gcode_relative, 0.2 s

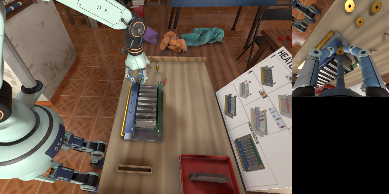R 411 247 92, 0 0 -100, 96 27 0, 19, tips 0 -17 146, 14 9 146, -15 9 147. Base. Camera 488 -250 566, -6 63 -77, 100 5 -3

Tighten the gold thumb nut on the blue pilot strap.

G91 G1 X0.0 Y-0.9 Z4.9 A0.0 B0.0 C2.0 S17.6
M100 (thumb) 0.0 -8.1 3.0
M100 (index) 9.0 6.0 4.0
M100 (middle) -8.1 7.9 4.0
